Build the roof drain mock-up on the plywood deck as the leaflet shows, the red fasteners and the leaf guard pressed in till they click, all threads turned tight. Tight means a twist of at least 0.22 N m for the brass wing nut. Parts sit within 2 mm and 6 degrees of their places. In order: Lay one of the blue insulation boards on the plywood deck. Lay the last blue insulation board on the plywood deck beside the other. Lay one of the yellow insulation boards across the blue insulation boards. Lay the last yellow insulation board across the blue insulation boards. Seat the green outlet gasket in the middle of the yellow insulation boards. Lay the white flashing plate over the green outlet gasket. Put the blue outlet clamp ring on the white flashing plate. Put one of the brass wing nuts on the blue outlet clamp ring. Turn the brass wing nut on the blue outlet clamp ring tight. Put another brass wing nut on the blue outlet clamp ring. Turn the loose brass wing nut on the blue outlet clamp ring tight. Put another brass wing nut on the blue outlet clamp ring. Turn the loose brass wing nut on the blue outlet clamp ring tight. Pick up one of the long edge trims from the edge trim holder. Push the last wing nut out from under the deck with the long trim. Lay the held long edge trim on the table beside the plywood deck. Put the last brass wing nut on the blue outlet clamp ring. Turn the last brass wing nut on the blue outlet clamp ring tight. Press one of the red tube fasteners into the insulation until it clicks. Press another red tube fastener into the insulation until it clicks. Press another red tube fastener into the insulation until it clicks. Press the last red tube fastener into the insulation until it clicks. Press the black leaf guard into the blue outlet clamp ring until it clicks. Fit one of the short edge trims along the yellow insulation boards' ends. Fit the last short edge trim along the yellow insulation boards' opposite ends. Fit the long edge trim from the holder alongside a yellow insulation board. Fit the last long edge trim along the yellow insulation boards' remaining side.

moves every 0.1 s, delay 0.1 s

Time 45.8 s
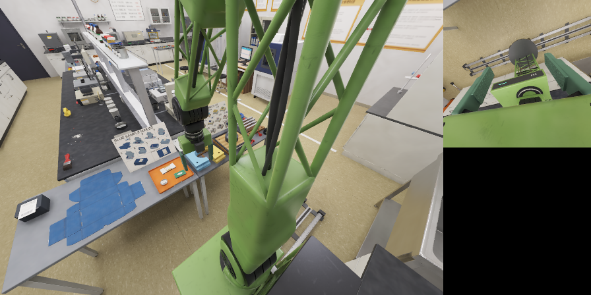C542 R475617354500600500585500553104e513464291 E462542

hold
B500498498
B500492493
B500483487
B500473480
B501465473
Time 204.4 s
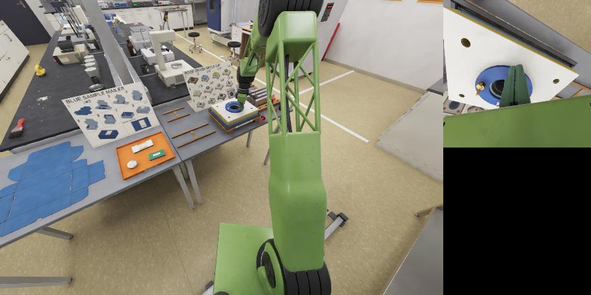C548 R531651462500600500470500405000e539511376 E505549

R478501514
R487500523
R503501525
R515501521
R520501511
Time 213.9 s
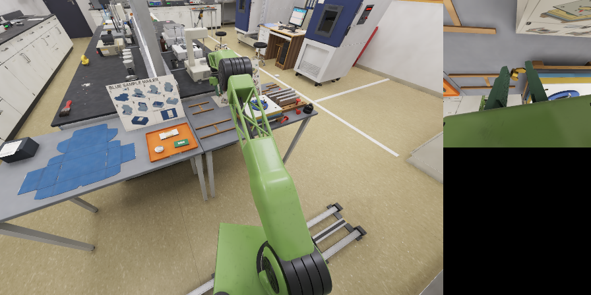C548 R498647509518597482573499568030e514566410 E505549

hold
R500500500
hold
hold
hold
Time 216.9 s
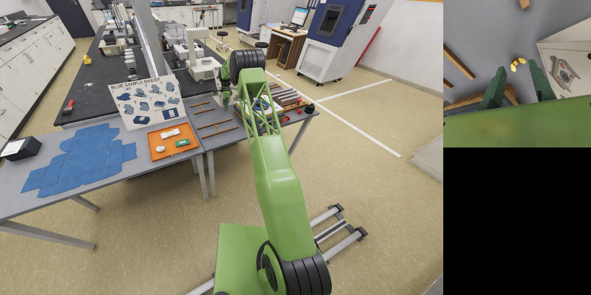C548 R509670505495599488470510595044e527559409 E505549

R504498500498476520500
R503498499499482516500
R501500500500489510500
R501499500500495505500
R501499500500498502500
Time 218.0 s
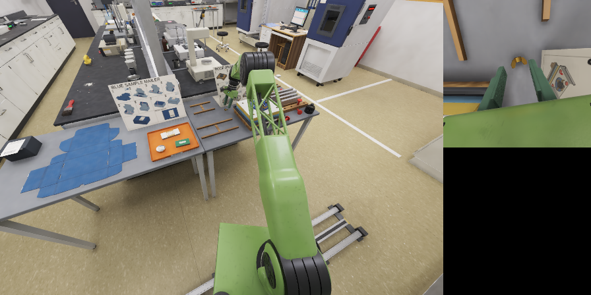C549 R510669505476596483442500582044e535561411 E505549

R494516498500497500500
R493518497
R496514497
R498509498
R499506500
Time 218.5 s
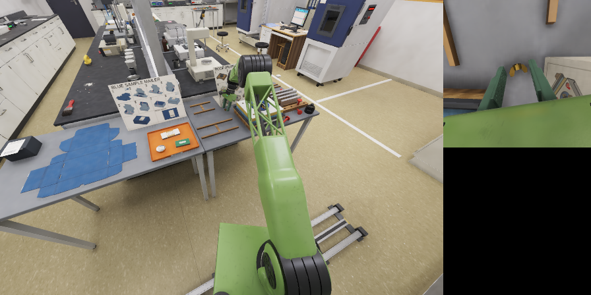C549 R507677504476595482440500580044e533564412 E505549

R500503500
R501502500
R500503500
R500503500
hold
R500503500500500500490
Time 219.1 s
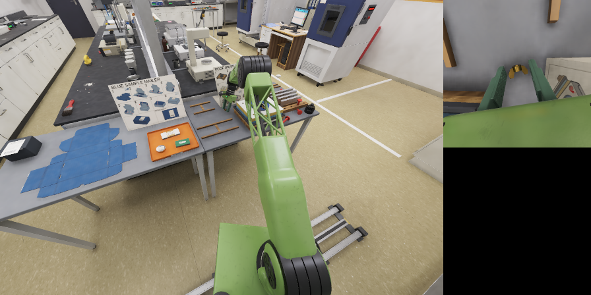C548 R507678504476596482440500580044e533565413 E505549

R500503500500500500490
R500503500500500500488
hold
hold
R500501500500500500495
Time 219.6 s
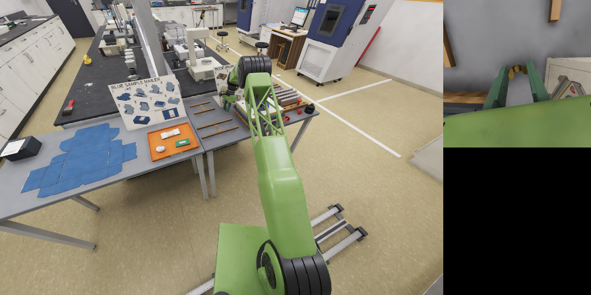C548 R508678504476596482440500580034e533565413 E505549

hold
hold
R500490500
R500477501501500499500
R502465502504500495500
R504461503508500489500
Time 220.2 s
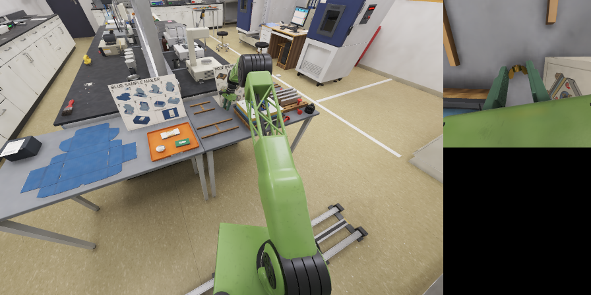C548 R508672504478596484440500580034e533559410 E505549

R507455503514500482500
R511450504519499477500
R519456503519499476500
R527470501517500477500
R532481500516500479500
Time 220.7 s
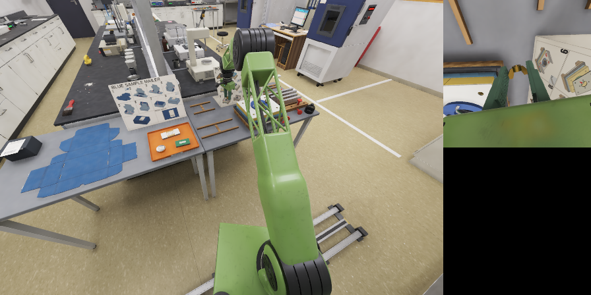C548 R515649506512599511440499580034e525535395 E505549

R534483498515499480500
R535489496514500482500
R536495496513500484500
R537497495512500484500
R537496495511500484500
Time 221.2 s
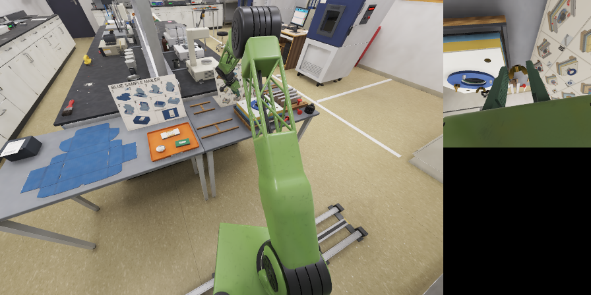C549 R534643504543583535439498579034e525525387 E505549

R537496495512500484500
R537496495512500484500
R536496494512500485500
R536496494512500484500
R539496493513500482500
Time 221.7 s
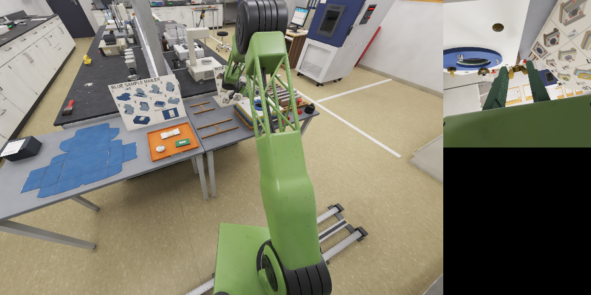C549 R553640501563559551438499579034e528524386 E505549

R538498494514500481500
R526504496512500484500
R510510499509500489500
R502509501505500493500
R500504500502500497500
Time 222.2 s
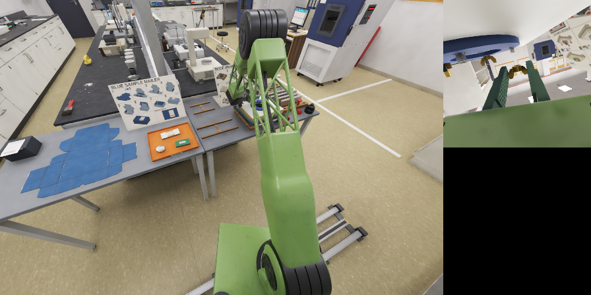C549 R566642499575530560438499578034e529531392 E505549

hold
hold
hold
hold
hold
R502505500499500500500
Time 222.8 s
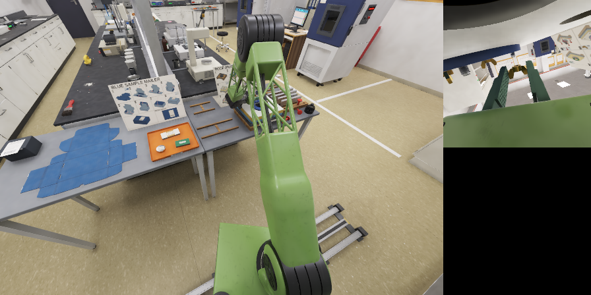C549 R566642499575528560438500578034e529532393 E505549

R503511500498500499500
R502511501
R500506501
R500504500
R500505500
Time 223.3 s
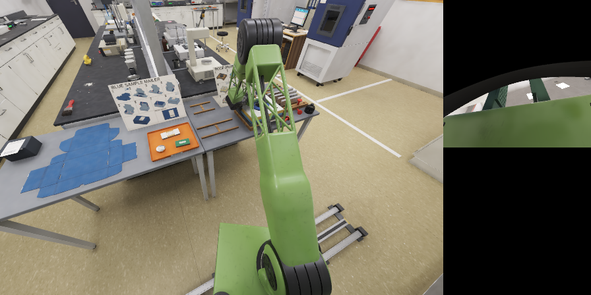C548 R567647499575528560438501578034e529535395 E505549

hold
hold
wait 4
R500500499500500501510
hold
R500499500500500500500
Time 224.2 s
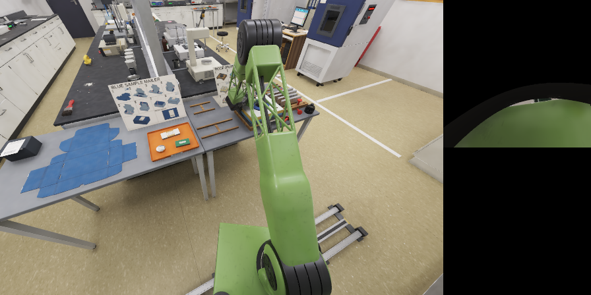C548 R567647499575529560437501578044e529535395 E505549

hold
R499499499499500500500
R495495495498500501500
R490491492495499503460
R491494494489498508460
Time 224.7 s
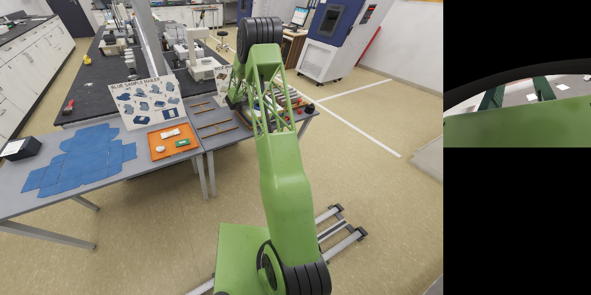C549 R565645497574532559437503577043e529531392 E505549

R496500498483497513460
R498504500480497515467
R497503500481497514500
R496503500484496513500
R497502499486496512500
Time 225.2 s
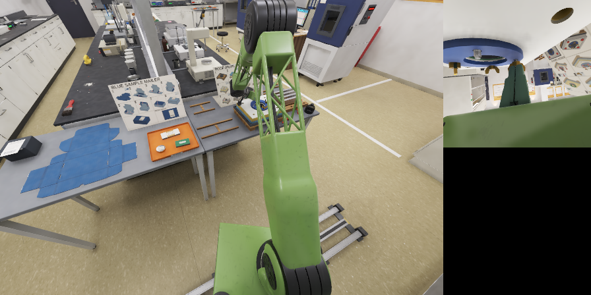C549 R563646497559566547431511571000e535523386 E505549

R497502499486496511500
R497502500486496511500
R498501499487496512500
R497501498487496512500
R497501498487496512500
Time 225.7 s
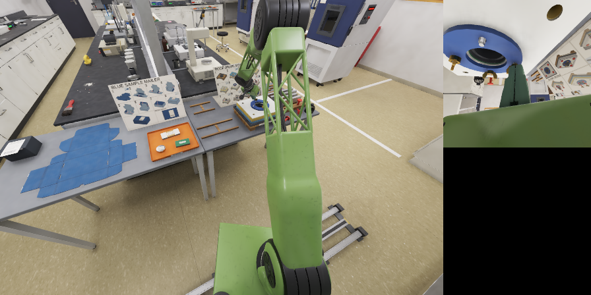C548 R561647496540586532423512563000e542521386 E505549

R496501499488495512500
R496500498488495513500
R496501498486495514500
R495501498484494516500
R494501497484493518500
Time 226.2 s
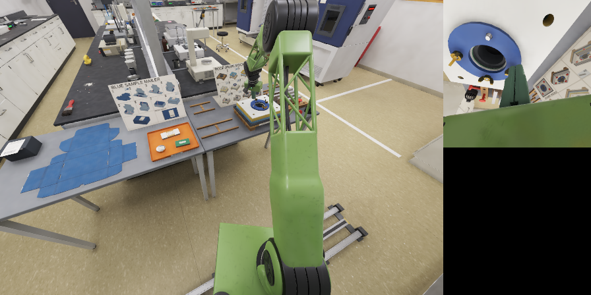C548 R559647495515598511415507553000e550525389 E505549

R497503498488494514500
R500509500493496508500
R503510509
R506504519499500501500
R513501519
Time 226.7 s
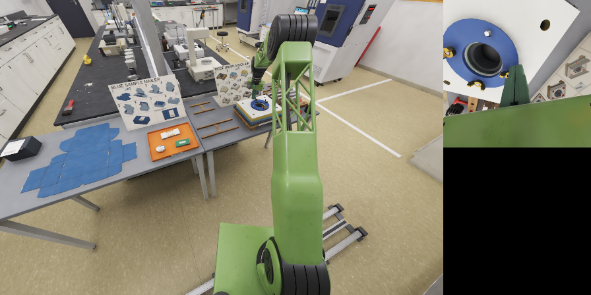C548 R559650499500600500412500547000e555534396 E505549

R522501512
R525500498
R522500485
R511499476
R497500474
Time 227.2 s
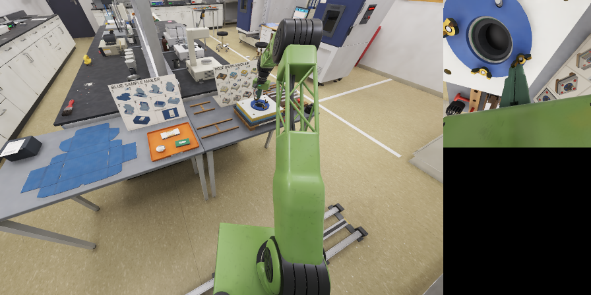C548 R569650497500600500412500547000e561533395 E505549

R483500481
R475500491
R475501507
R481500518
R495500524
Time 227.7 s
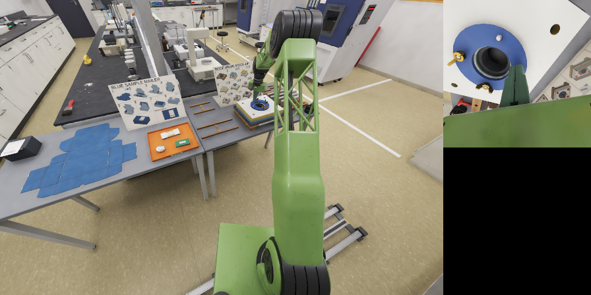C548 R559650495500600500412500547000e555531394 E505549

R508501524
R520501516
R526501504
R523499489
R517500479
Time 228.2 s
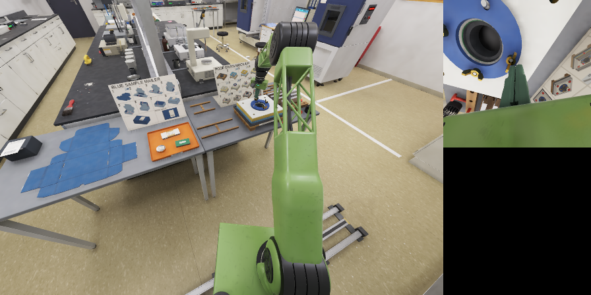C549 R568650500500600500412500547000e560536397 E505549

R501500475
R488500477
R478499487
R474500501
R479501514
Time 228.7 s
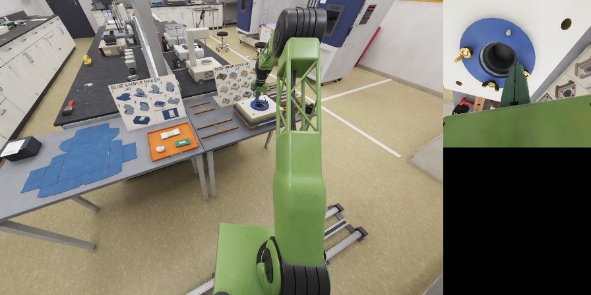C548 R561650492500600500412500548000e556529392 E505549

R488500523
R503501525
R515501521
R524500509
R526501495
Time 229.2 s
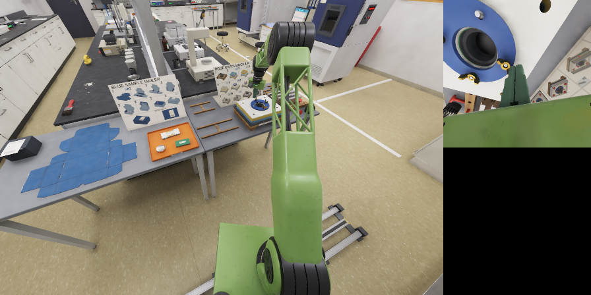C549 R564650502500600499412500547000e558537398 E505549

R520500482
R508500474
R492499476
R481500483
R475501496
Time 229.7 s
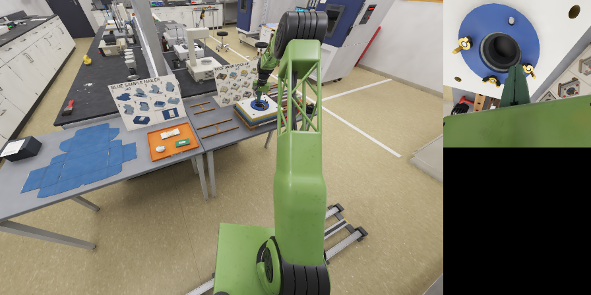C548 R565651492500600500412500547000e559529392 E505549

R476500509
R485500520
R497500526
R512501522
R522501515
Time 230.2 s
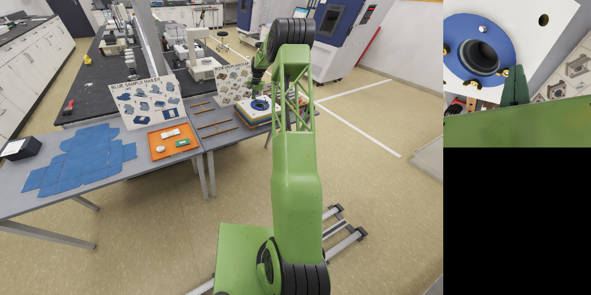C549 R561651501500600499412501547000e556536397 E505549

R526501500
R523501487
R513499477
R498500474
R484500480
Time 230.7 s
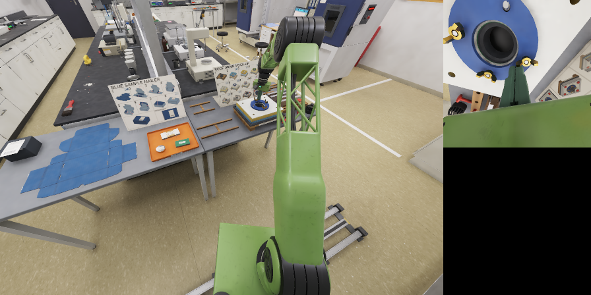C549 R568651494500600500412500547000e560531393 E505549

R476499490
R475500505
R479500516
R490501521
R501501519
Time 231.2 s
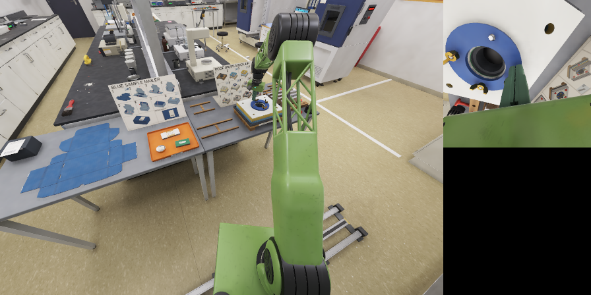C549 R558651497501600500412501547000e555533395 E505549

R507500515
R509500511
R510501508
R511501505
R511500503
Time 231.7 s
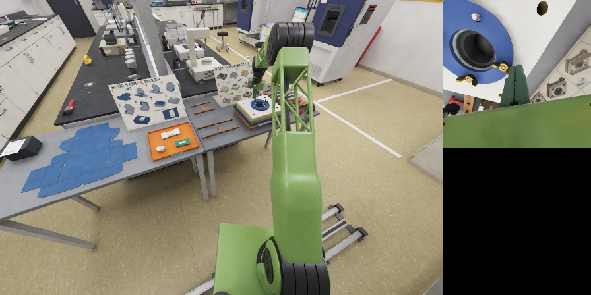C548 R561651502500600500412500547000e557537398 E505549

R511500501
hold
hold
R509500500
R510500500
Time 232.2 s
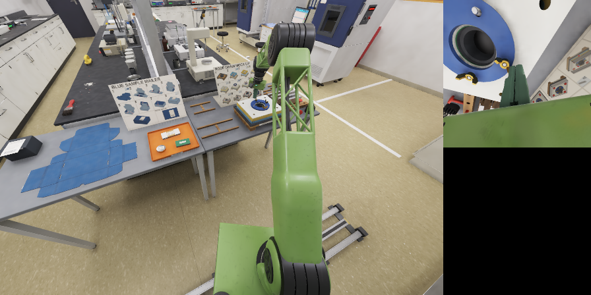C548 R562651502499600500412499547000e558538398 E505549

R511500500
R511500500
R512500500
R512500500
hold
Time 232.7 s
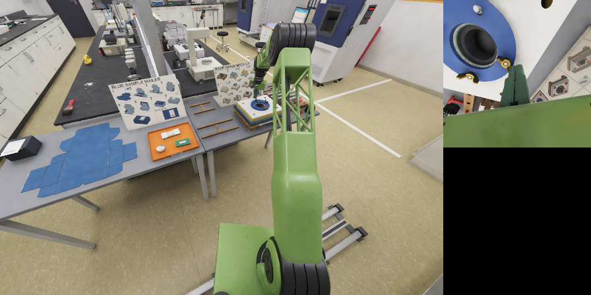C548 R563651502499600500412499548000e558538398 E505549

hold
R506497500
R502493500
R503487500
R505482500
R505486499
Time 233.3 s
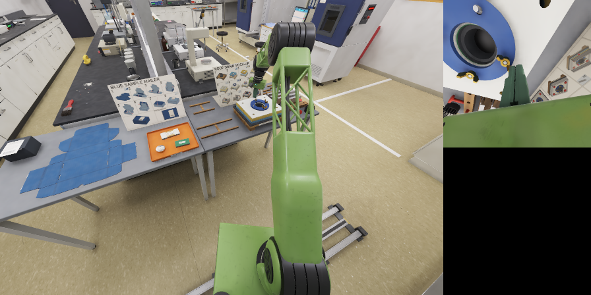C549 R562648502499600500412499547000e558536397 E505549

hold
hold
hold
hold
hold
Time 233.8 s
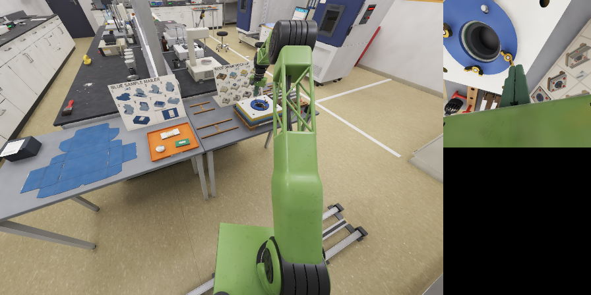C548 R563646502500600500412500547000e557536397 E505549

hold
R499500499
hold
hold
hold
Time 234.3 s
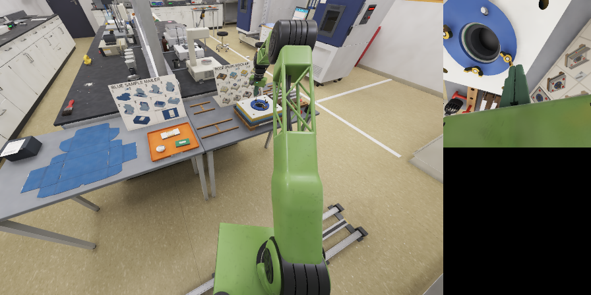C548 R563646502500600500412500547000e557535397 E505549

R500495500
R500489500
R500487500
R500490500
hold
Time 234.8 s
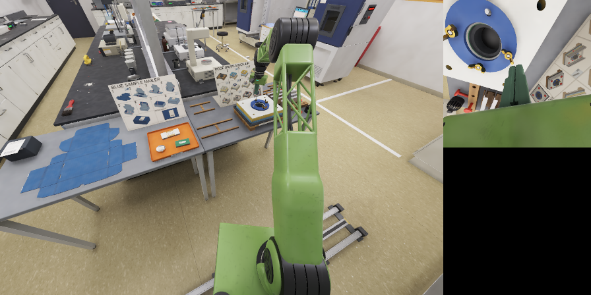C549 R563642502500600500412500547000e557534396 E505549

R500498500
hold
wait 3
R501499500
hold
hold
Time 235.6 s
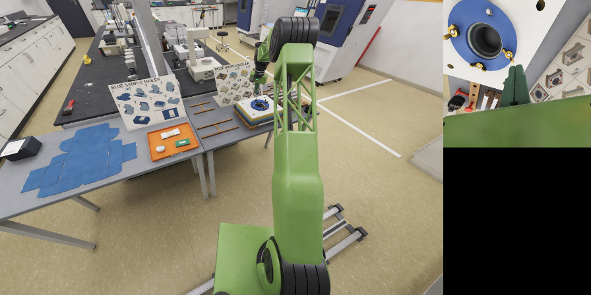C549 R563641502500600500412500547000e557533395 E505549

hold
B501499500
B503495501
B506489502
B509483504
B512477505
B516472506
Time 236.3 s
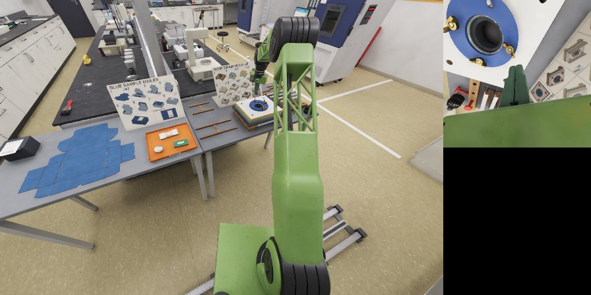C549 R563641502500600500412500547000e558533396 E505549

B519467507
R500501501 B520462509
B522458510
B525454510
B526449511
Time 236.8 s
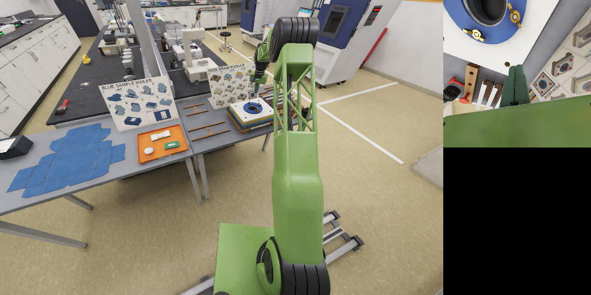C548 R563641502500600500412500547000e559534397 E505549

B527445512
B529442513
B530440513
B530437513
B529435514
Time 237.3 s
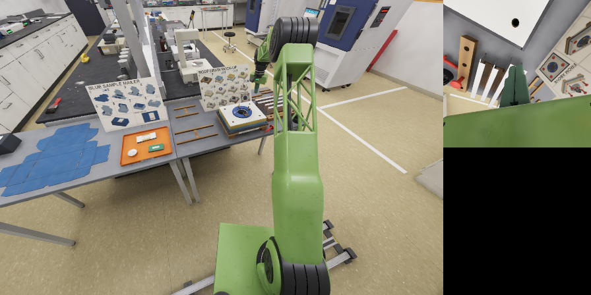C548 R563641502500600500412500547000e557534396 E505549

B529434514
B529433514
B529432514
B528433514
B526434514
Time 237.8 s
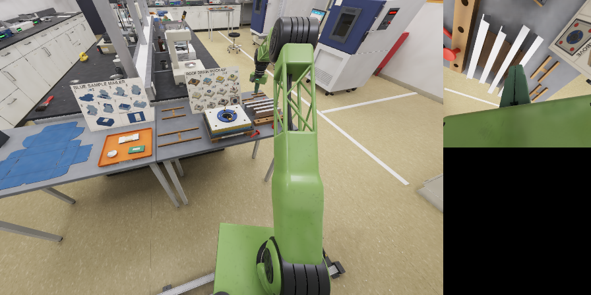C548 R563641502500600500412500547000e560534397 E505549

B524436514
B523438513
B522440512
B520443512
B518447511
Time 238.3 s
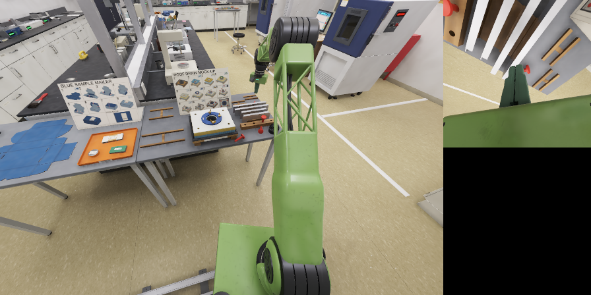C549 R563641502500600500412500547000e559534396 E505549

B516451510
B514456509
B512461508
B510466507
B508472506
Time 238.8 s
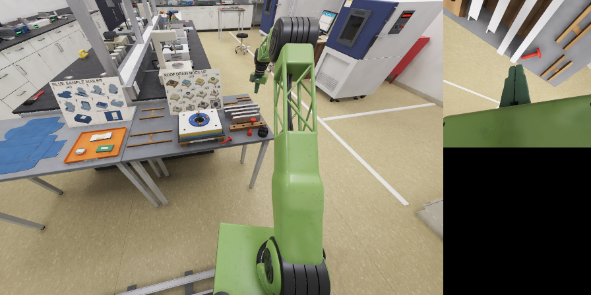C549 R563641502500600500412500547000e558534396 E505549

R500500500 B507478505
B505484503
B503489502
hold
hold
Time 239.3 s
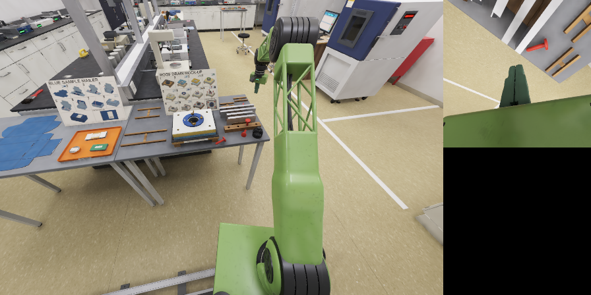C548 R563641502500600500412500547000e557534396 E505549

hold
hold
hold
R500501500499509502514
R499503500499519505500
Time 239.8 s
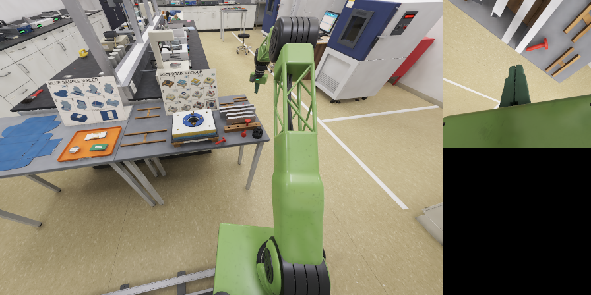C548 R563641502499600499415500552001e558534396 E505549

R500506500497528508500
R499507500495535509500
R499508501493538510500
R499507500492539510500
R500506500491539509500
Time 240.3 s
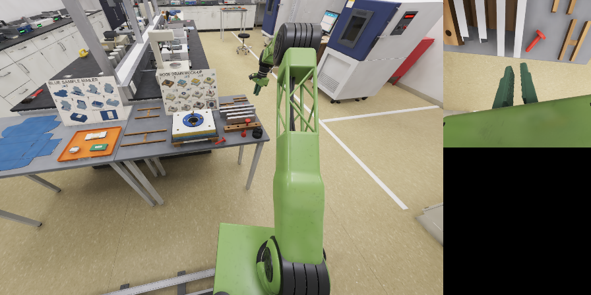C549 R562644502481598496463497593014e564538398 E505549

R499506500489538509500
R499507500487538509500
R500507501486538509500
R499506501484537509500
R499505500482536508500
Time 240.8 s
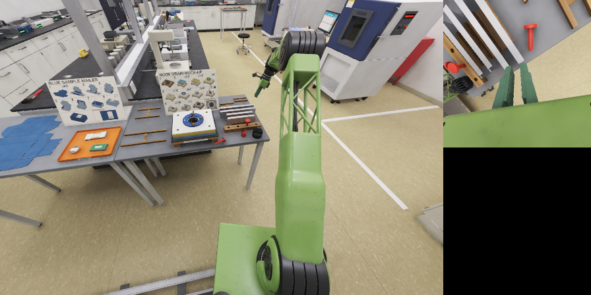C548 R562648503462592493532521592014e571545402 E505549

R500506500481535508500
R500505500480535508500
R500505501478534507500
R499506501477533507500
R500506500475532507500
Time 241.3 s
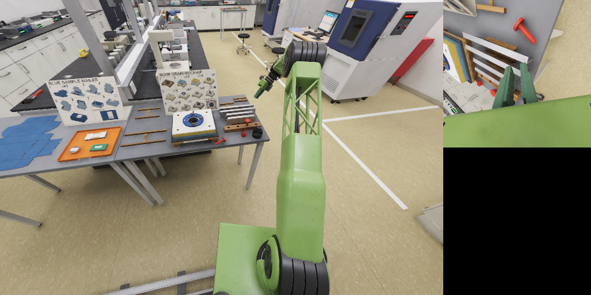C549 R562651503444582489573555540014e578553405 E505549

R501504500474532507500
R500506501473531506500
R499505500472529506500
R500505500470528506500
R501506501469527506500
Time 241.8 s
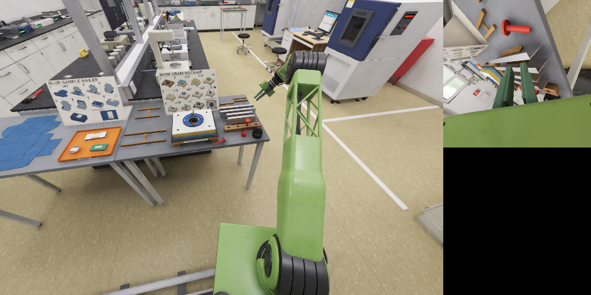C548 R562654503428568487568564464014e584562409 E505549

R501504501468525506500
R500504500467524506500
R500505500466523505500
R501504500465521505500
R502505501465520505500
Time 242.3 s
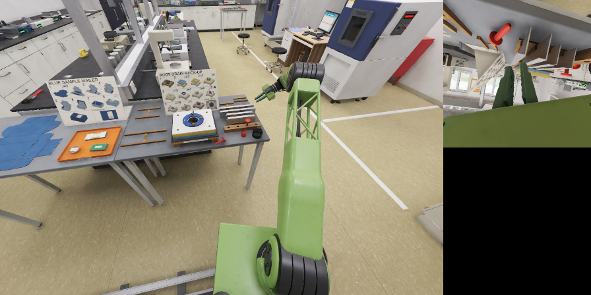C548 R562656503415551484534528410014e590574412 E505549

R502505501464519505500
R501503501463517504500
R501504501462515504500
R501504500461514505500
R502503501461513505500
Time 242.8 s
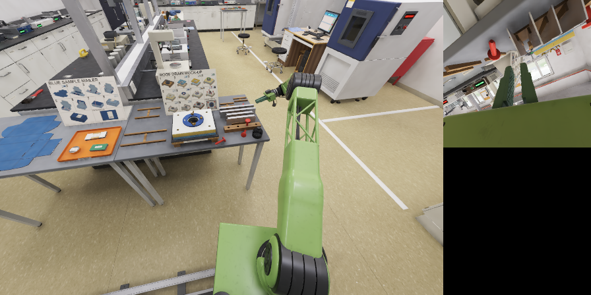C549 R563658504407532483504461408014e594586415 E505549

R502504501460511504500
R502504501460509504500
R502504501460508504500
R502504501460506504500
R502503500462504504500
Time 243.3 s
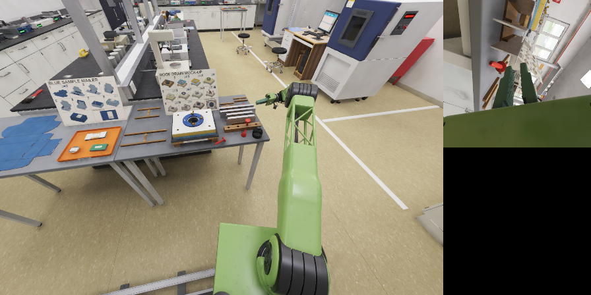C548 R564660504402512482497409460014e597598418 E505549

R502503501467503503500
R501502500475501502500
R500502501483500502500
R500501501491500501500
hold
